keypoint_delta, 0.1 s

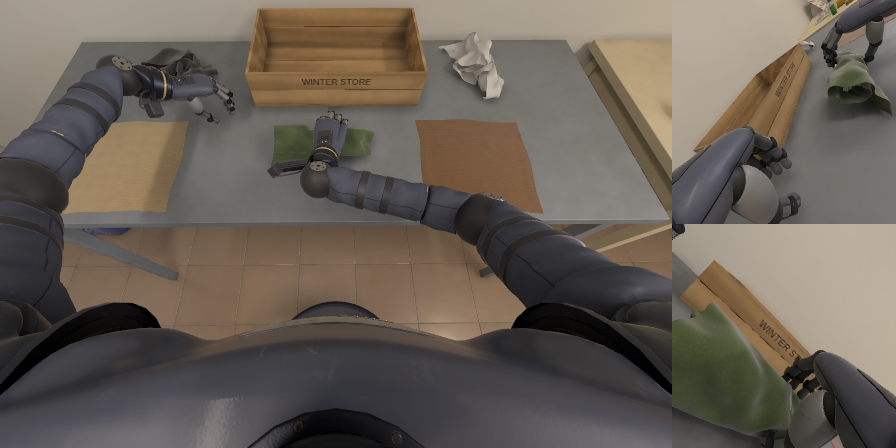R -17 547 491, 17 82 55, 1 -56 83, 59, tips 15 10 125, 21 83 126, 4 83 125, -13 77 122, -27 80 109. L -306 528 561, 20 97 13, -81 24 -54, 30, tips 15 -24 124, 21 -69 125, 4 -70 125, -13 -70 122, -28 -72 110. Base. Head 0 66. Camera 597, 0 91 41, 100 0 0

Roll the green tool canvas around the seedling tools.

R500502493500493511499511487t500514499i500491500m499497499r500499500l500500500 L500500500496501497504499502t500500500i500501500m500501500r500501500l500500500 B500500500
